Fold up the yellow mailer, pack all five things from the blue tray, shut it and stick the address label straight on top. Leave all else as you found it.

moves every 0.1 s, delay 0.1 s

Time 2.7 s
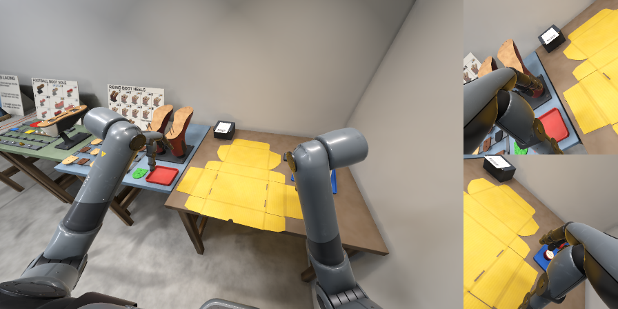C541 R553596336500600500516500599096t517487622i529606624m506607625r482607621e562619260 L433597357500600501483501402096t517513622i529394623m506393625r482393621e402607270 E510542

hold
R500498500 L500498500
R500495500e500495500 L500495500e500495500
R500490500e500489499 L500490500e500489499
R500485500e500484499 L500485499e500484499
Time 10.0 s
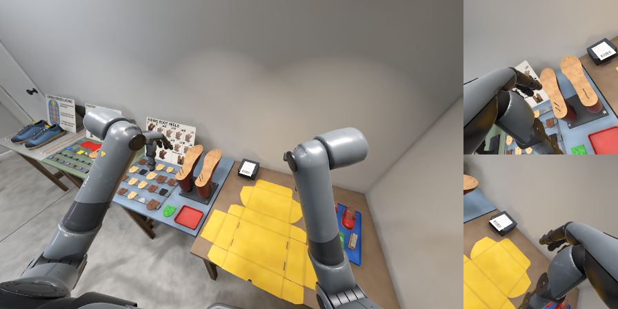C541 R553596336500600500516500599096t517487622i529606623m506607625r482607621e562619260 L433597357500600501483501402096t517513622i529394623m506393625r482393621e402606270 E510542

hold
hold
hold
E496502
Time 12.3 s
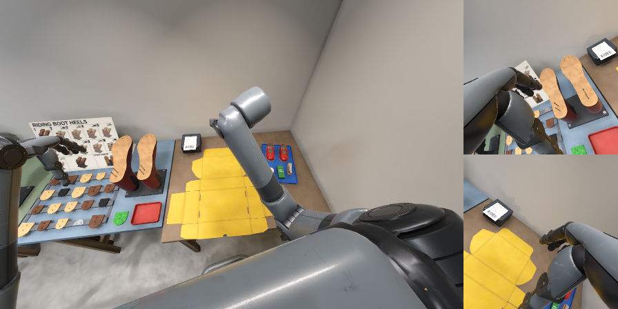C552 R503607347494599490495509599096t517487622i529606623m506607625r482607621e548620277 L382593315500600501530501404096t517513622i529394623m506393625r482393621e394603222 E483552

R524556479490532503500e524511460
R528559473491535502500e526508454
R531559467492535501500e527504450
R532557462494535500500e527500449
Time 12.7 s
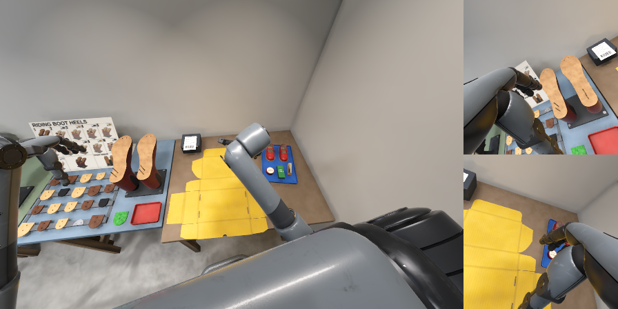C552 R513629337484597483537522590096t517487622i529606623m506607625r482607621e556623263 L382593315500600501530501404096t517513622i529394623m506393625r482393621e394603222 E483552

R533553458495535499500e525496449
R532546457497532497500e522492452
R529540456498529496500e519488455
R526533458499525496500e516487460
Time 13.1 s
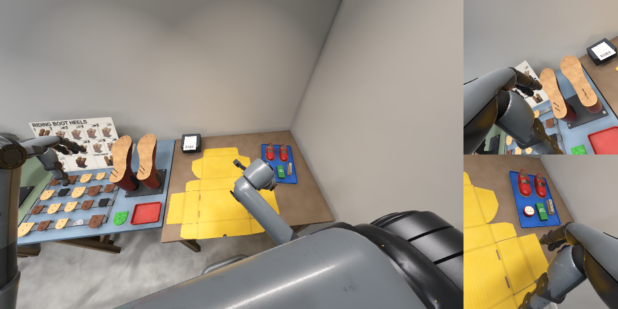C552 R527652319479597487577525559096t517487622i529606623m506607625r482607621e567622241 L382593315500600501530501404096t517513622i529394623m506393625r482393621e394603223 E483552

R521525464500520497500e512488468
R516517472500515497500e509490477
R511510481500510498500e505492485
R506506490499506499500e502496492
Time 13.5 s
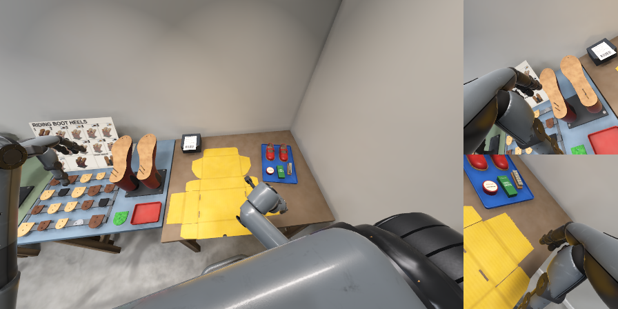C552 R536662304480598493592521534096t517487622i529606623m506607625r482607621e573615224 L382593315500600501530501404096t517513622i529394623m506393625r482393621e394603223 E483552

hold
R500500500
hold
hold
Lt502499500i500499499
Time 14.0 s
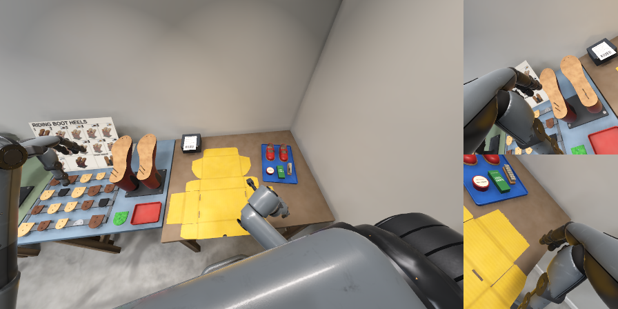C552 R537662304480598493592521532096t517487622i529606623m506607625r482607621e573615224 L382593315500600501530501404096t517513622i529394623m506393625r482393621e394603222 E483552

Lt527482503i501490496m500494499r500498500
Lt554453493i502481490m500481496r499489496
Lt556425474i504469478m500471490r498476488
Lt525412456i503473478m500465481r497474484
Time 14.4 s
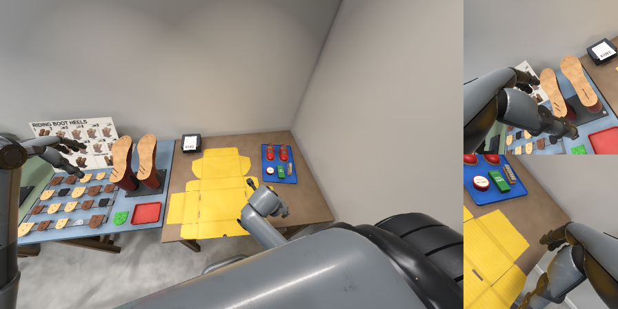C552 R537662304480598493592521532096t517487622i529606623m506607625r482607621e573615224 L382593315500600501530501404080t571470616i531374613m506374621r481381617e394603222 E483552

Lt491429459m500478485r498477483
Lm500489491r499487488
Lt486486493i500499498m500496496r499493493
Lt494497499i498513509m500504503r500499499
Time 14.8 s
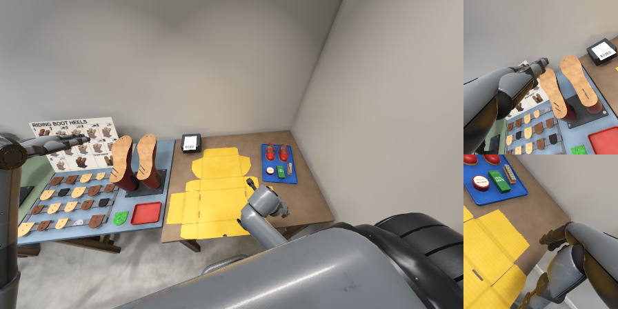C552 R537662304480598493592521532096t517487622i529606623m506607625r482607621e573615224 L382593315500600501530501404030t564401576i533358597m506351605r478358599e394603223 E483552

Lt500501502i496537515m500526513r502515510
Lt503504503i495552508m500550512r504540515
Lt504504503i496542499m500550500r505549508
Li498522495m500534494r504545495
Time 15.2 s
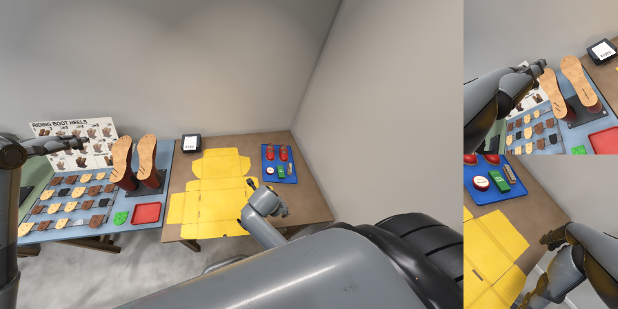C552 R537662304480598493592521532096t517487622i529606623m506607625r482607621e573615224 L382593315500600501530501404000t566403578i528410609m506399617r482396613e394603222 E483552

Lt501502501
Li500504497m500507498
hold
Rt502501501i500501499
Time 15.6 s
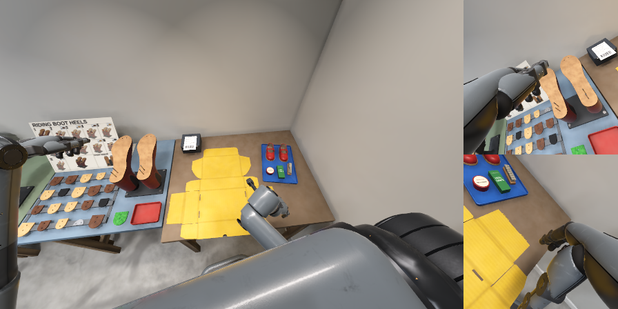C552 R537662304480598493592521532096t517487622i529606623m506607625r482607621e573615224 L382593315500600501530501404000t566405579i527419605m506415611r484421606e394603222 E483552

Rt527518503i501510496m500506499r500502499
Rt554547493i502519490m500519496r499511496
Rt556575474i504531478m500529490r498524488
Rt525588456i503527478m500535481r497528484
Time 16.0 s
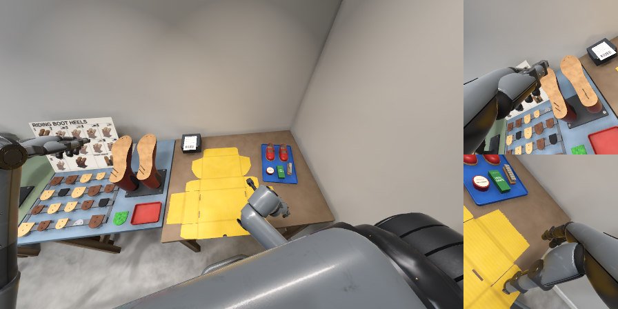C552 R537662304480598493592521532088t560516621i531620616m506620622r481614619e573615224 L382593315500600501530501404000t566405579i527419605m506415611r484421606e394603222 E483552

Rt491571459m500522485r498519487
Rm500511491r499510492
Rt486514493i500500499m500504496r499505495
Rt494503499i498487509m500496503r500501499
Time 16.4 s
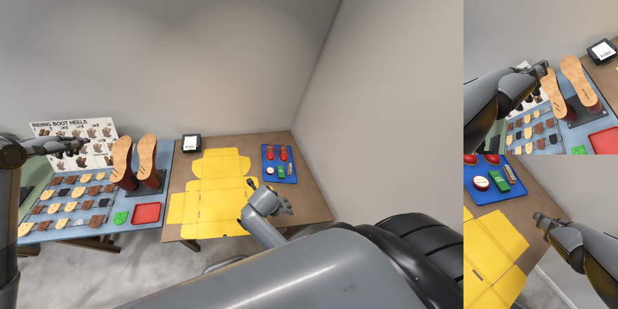C552 R537662304480598493592521532030t564599576i533642598m506649605r479640602e573615224 L382593315500600501530501404000t566405579i527419605m506415611r484421606e394603222 E483552

Rt500499502i496464515m500474513r502485509
Rt503496503i495450507m500450512r504461513
Rt504496503i496457497m500449501r505451506
Ri498477494m500467495r504457493
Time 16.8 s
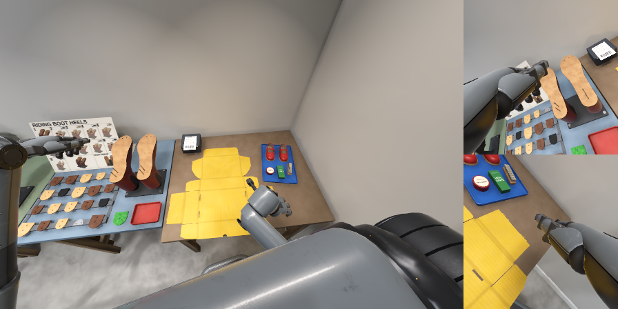C552 R537662304480598493592521532000t566597578i528590609m506601617r482602615e573615224 L382593315500600501530501404000t566405579i527419605m506415611r484421606e394603222 E483552

Rt501498501i499491497r502477491
Ri500496498m500493497
hold
R500505500i500499499 L507503501500501500500
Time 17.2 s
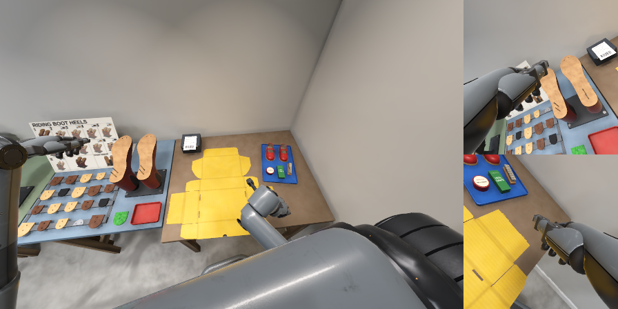C552 R537662304480598493592521532000t566595579i527581605m506585611r484579606e573615224 L382593315500600501530501404000t566405579i527419605m506415611r484421606e394603222 E483552

R500517500 L523509502499505500500
R500527500 L537514503498508501500
R501531500 L542515504498509501500
R501531500 L542516504499510500500
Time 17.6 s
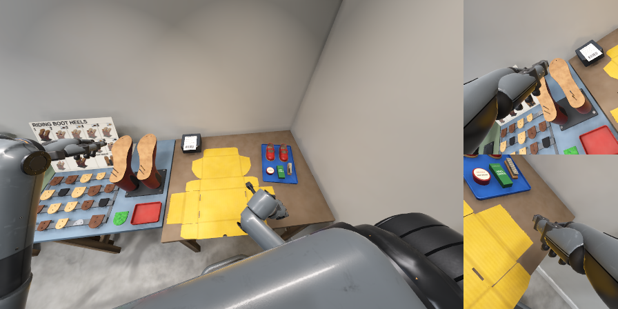C552 R537671304480598493592521532000t566595579i527581604m506584611r484579606e573615224 L394598316499600499522499402000t566405579i527419605m506415611r484421606e396604222 E483552

R500531500e502501504 L539518503499510500500
R499531499 L537519503498509500500
R500531499 L536519503498509500500
R500525500 L535519503499510500500
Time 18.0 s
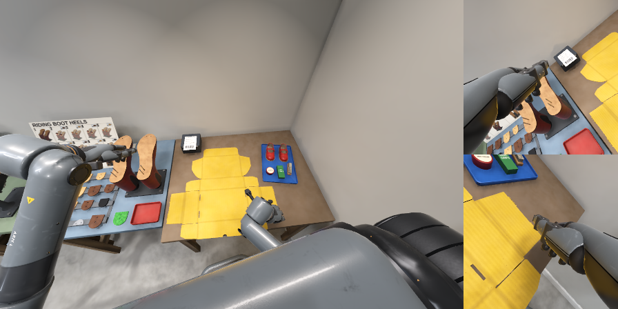C552 R537687304480598493592521532000t566595579i527581604m506584611r484579606e573616226 L413607317498600496506497400000t566405579i527419605m506415611r484421606e399607222 E483552

R500513500 L534520503499510500500
L533521503498509500500
L532521502498509500500
L531521502499509500500
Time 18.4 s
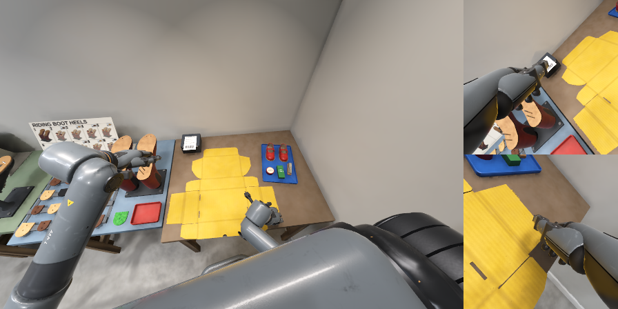C552 R537690304480598493592521532000t566595579i527581604m506584611r484579606e572616226 L427616319497600494491494401000t567405579i527419605m506415611r484421606e401609223 E483552

L529522502499509500500
L527523502498509500500
L526523502498510500500
L529528503498511500500
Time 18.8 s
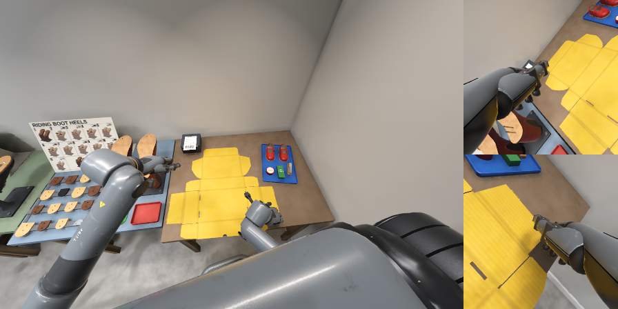C552 R537690304480598493592521532000t566595579i527581604m506584611r484579606e572616226 L438624319495600492479491403000t567405579i527419605m506415611r484421606e403610224 E483552

L536538503498514500500
L539547503498517501500
L536551503497519501500
L531553502497519500500
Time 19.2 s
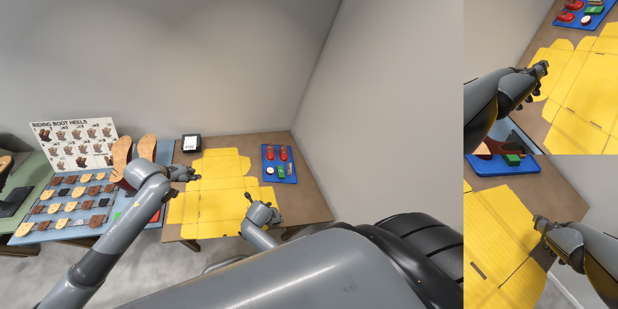C552 R537690304480598493592521532000t566595579i527581604m506584611r484579606e572616226 L453642321491599490458487410000t567405579i527419605m506415611r484421606e406612227 E483552

L525555502497518500500
R500500500 L518555501497518500500
L512556501497519500500
L507558500498516500500
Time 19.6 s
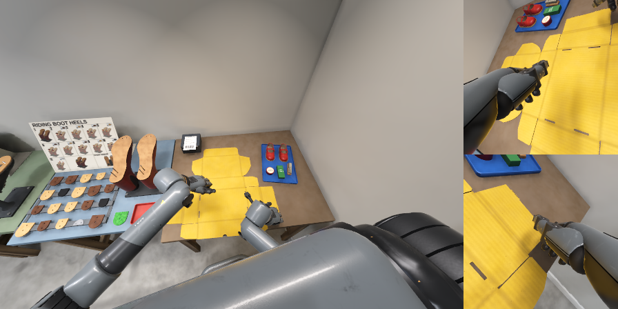C552 R537690304480598493592521532000t566595579i527581604m506584611r484579606e572616226 L464669322486598487432481429000t567405579i527419605m506415611r484421606e410613234 E483552

L503561500499509500500
L500554500
R500500500 L499528499
L499508499
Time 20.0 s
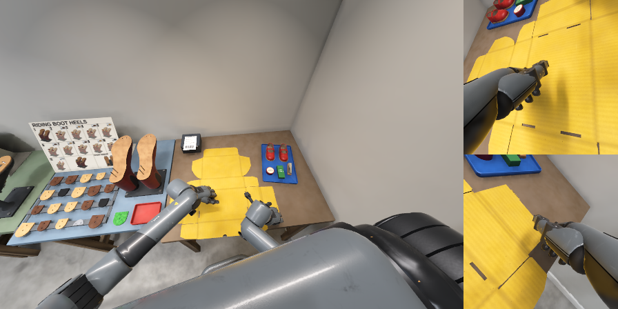C552 R537690303480598493592521532000t566595579i527581604m506584611r484579606e572616226 L464690321485598487426480435000t567405579i527419605m506415611r484421606e414615237 E483552

hold
hold
R500510500500499500500 L500510500
R500520500 L501520499
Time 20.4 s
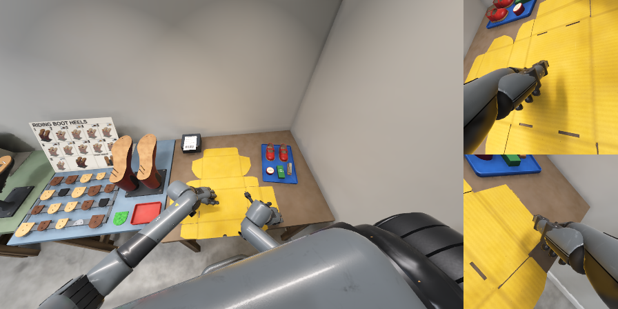C552 R537690304480598493592521532000t566595579i527581604m506584611r484579606e573616226 L464690322485598488426481435000t567405579i527419605m506415611r484421606e414615237 E483552

R498520499 L501520499
R496514500 L500515500
R497510500 L500511500
R499507500e502501504 L500510499
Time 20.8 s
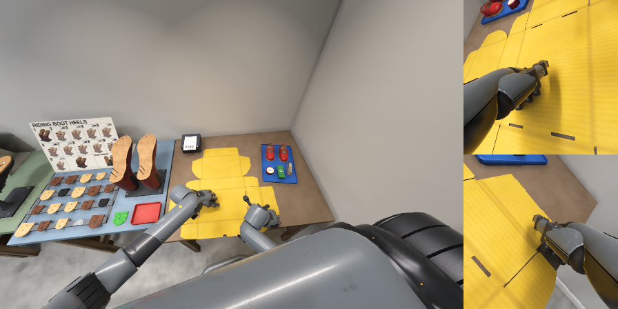C552 R536699304480598493592521533000t566595579i527581604m506584611r484579606e571618228 L465698322486598488426482435000t567405579i527419605m506418609r484421606e417616238 E483552

R500504500 L499510498m500497502
R501503500500500500500 Lm500495503
Rm500501501 Lm500494503
R500502500 Lm500493504
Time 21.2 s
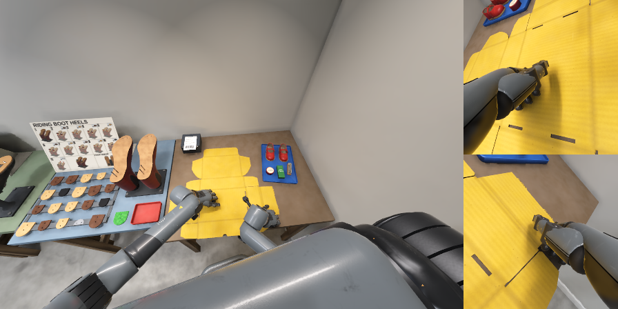C551 R536699304481598493592520533000t566595579i527581604m506584610r484579606e572618230 L465699323487599490426484434000t567405579i527419605m506419609r484421606e418617238 E483552

Lm500492504
R500504500m500502501
R500506500 Lm500491505
Lm500490505
Rm500503503
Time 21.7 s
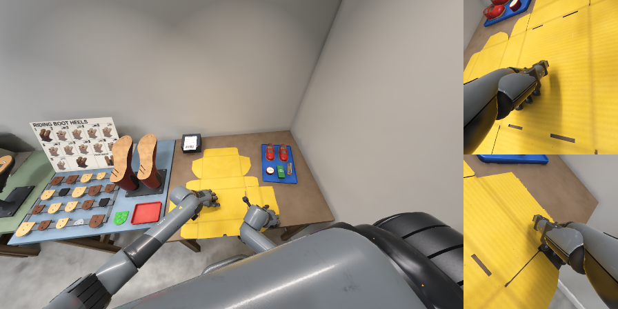C551 R536700304481598494592520533000t566595579i527581604m506583609r484579606e571618230 L465699323487599490426484434000t567405579i527419605m506419609r484421606e418617238 E483552

Lm500489506
Rm500503504
R500504500m500504504 Lm500488506
R500502500 L500511498m500487506
R499501500 L501513499
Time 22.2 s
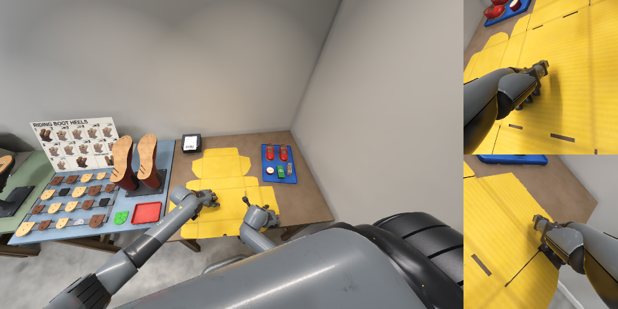C551 R536699304482598494592519533000t566595579i527581604m506584610r484579606e571618230 L465698323487599490426484434000t567405579i527419605m506418609r484421606e418617238 E483552

R494501500m500504503 L500513498m500485506
R489502500m500503502 Lm500483506
R489502501 Lm500482506
R493501501m500499501 Lm500481506
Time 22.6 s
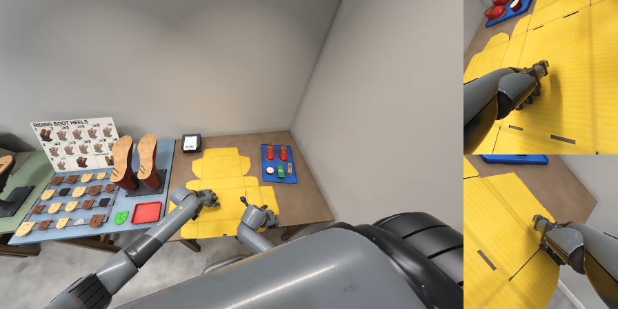C551 R533699304482598494592519533000t566595579i527581604m506589612r484579606e569618231 L466699323487599491426485434000t567405579i527419605m506420609r484421606e418617238 E483552

R496497501m500497500 Lm500480506
R497492502m500495500 Lm500479506
R496487502m500493499
R494483502m500492498 Lm500478506
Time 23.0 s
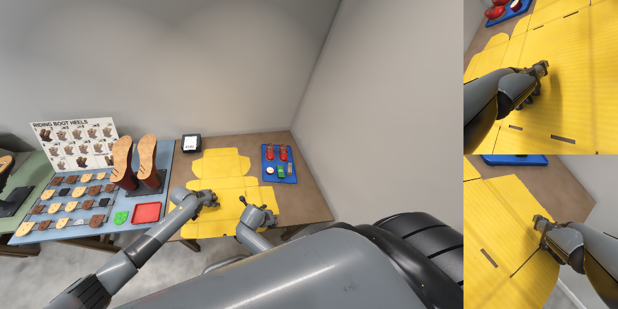C551 R532695304481598493592520533000t566595579i527581604m506591613r484579606e569618229 L465698323487599491426485434000t567405579i527419605m506420609r484421606e417617238 E483552

R490480502499500502500m500491498 Lm500477505
R486479501499500503500m500490497e500500499 L500513498
R482479501498500505500m500489497e506500506 Lm500477505
R478480501497499506500m500489498e504501508 Lm500476505
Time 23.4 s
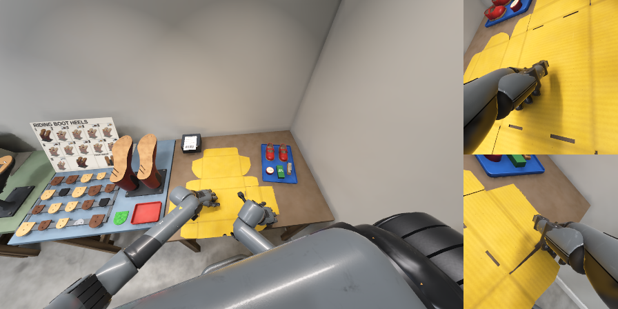C551 R529686304479598493592522532000t566595579i527581604m506589611r484579606e569618229 L465699323487599491426485434000t567405579i527419605m506419609r484421606e417617238 E483552

R474484500497499507500m500490499e496503505
R472489499497499506500e489504502 Lm500476505
R472496498499495502500m500497501e484504501
R472502497501490498500m500500502 Lm500475505
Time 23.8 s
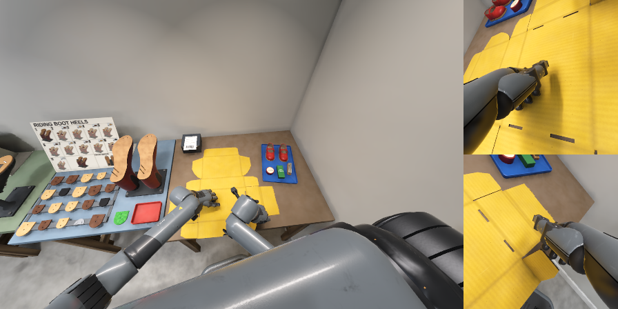C551 R517679302473596490589529535000t566595579i527581604m506578608r484579606e567619231 L466699323487599491426485434000t567405579i527419605m506418609r484421606e418617238 E483552

R475510495502484495500m500503502
R479518493503479493500m500505503
R482523489504474493500m500505502 Lm500476504
R483526484505470494500i500501501m500504500
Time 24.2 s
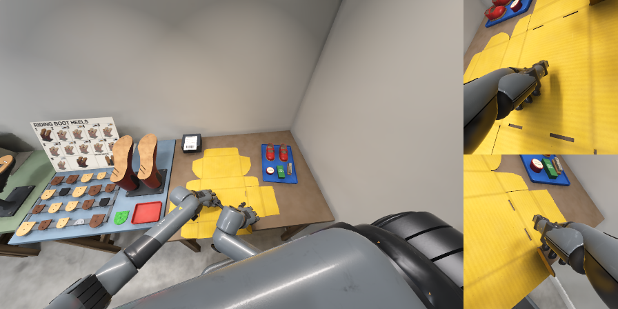C551 R508684299484598489579519558000t566595579i527580604m506581611r484579606e566620235 L466699323488599491426485434000t567405579i527419605m506418609r484421606e418617238 E483552

R486526486506469495500i500501501
R489526490506471495500e516499517 Lm500476505
R493524495505477497500 Lm500476505
R496521499504486499500
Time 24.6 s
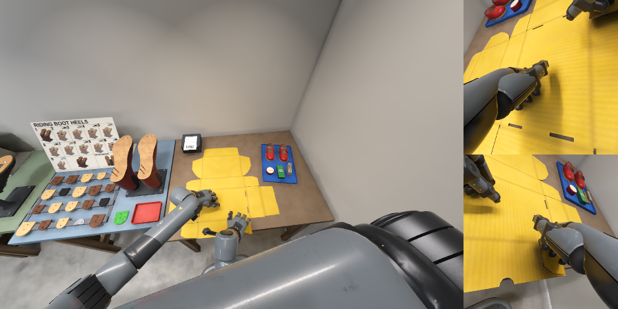C551 R503695293498600494548506588000t567595579i527581605m506584611r484579606e572620241 L465699323487599491426485434000t567405579i527419605m506417608r484421606e418617238 E483552

R498514501502493500500
R500505501500498500500
R502487502498504501500m500501503 L499513498495500502500m500482505
R506468505497509502500m500501503 Lm500483505
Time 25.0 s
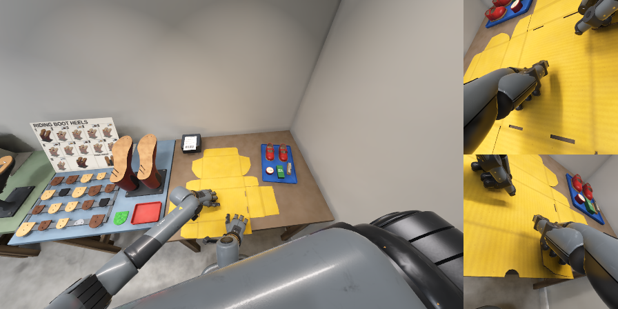C551 R503696292499600497542503591000t567595579i527581605m506585610r484579606e573620242 L466699323488599492426486434000t567405579i527419605m506412609r484421606e418617238 E483552

R514459509496515502500m500501502e507496487 L499513498m500484505
R523459511495520502500m500500501e504496486 Lm500485506
R530464516496525503500m500500499e500496484 Lm500486506
R534471524496527502500e496498488 Lm500487506
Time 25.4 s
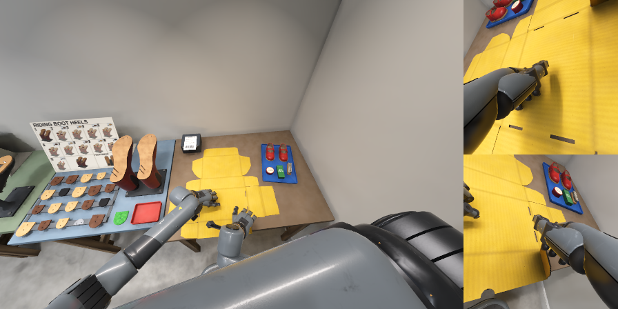C551 R511679296493600493565510575000t567595579i527581605m506585612r484579606e575618235 L466698323488599492426486434000t567405579i527419605m506413609r484421606e417617238 E483552

R533484539496524502500m500500499e492503502 Lm500487506
R530496553497519502500 Lm500488506
R526502560498517502500 Lm500489506
R522504560499516501500 Lm500489507
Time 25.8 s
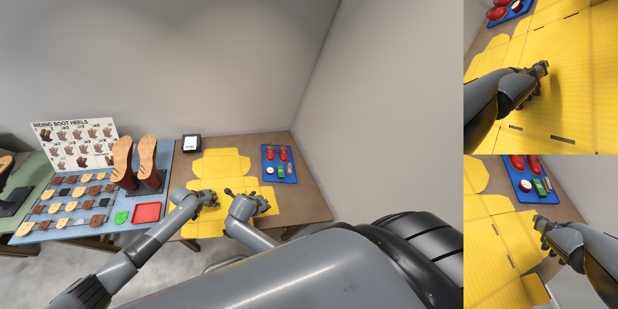C551 R523675313487599492583515554000t567595579i527581605m506585611r484579606e572620238 L466699324488599492426486434000t567405579i527419605m506413610r484421606e418617238 E483552

R517507562501513498500e483509543 Lm500489507
R512511565502509494500e484506551 Lm500489507
R510517566503506492500e483501554
R507525560504505491500e485496553 Lm500489506
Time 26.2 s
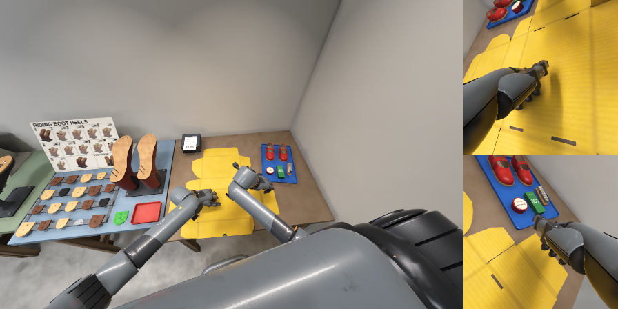C551 R530679343492600496592509537000t567595579i527581605m506585611r484579606e562623262 L466698324488599492426486434000t567405579i527419605m506415611r484421606e418617238 E483552

R504536541504504492500e486495540 Lm500489506
R502542521503502495500 L497514496
R500529507502501497500
R500511502
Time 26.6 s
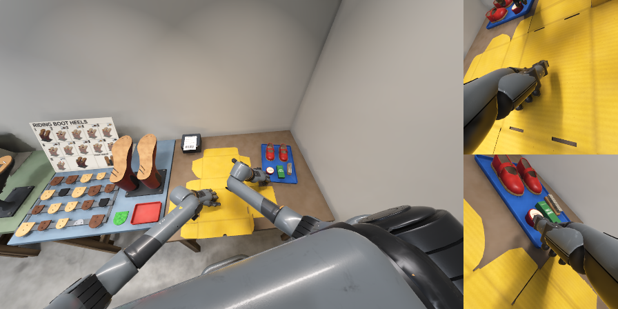C551 R532693354500600499594500533000t567595579i527581605m506585611r484579606e556621274 L466698324488599492426486434000t567405579i527419605m506415611r484421606e418617238 E483552

hold
hold
hold
hold
R499502502
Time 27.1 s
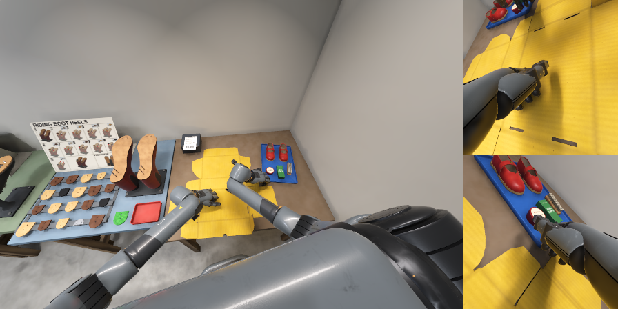C551 R532694354500600500594500533000t567595579i527581605m506585611r484579606e556621274 L466698324488599492426486434000t567405579i527419605m506415611r484421606e418617238 E483552

R498503503
hold
R499502503
hold
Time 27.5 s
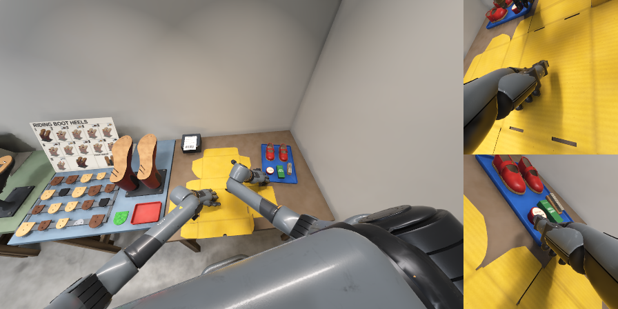C551 R531694355500600500594500534000t567595579i527581605m506585611r484579606e556621274 L466698324488599492426486434000t567405579i527419605m506415611r484421606e418617238 E483552

hold
R499511503e501498506
R498520504e500496512
R498519504e498497510
R497513502
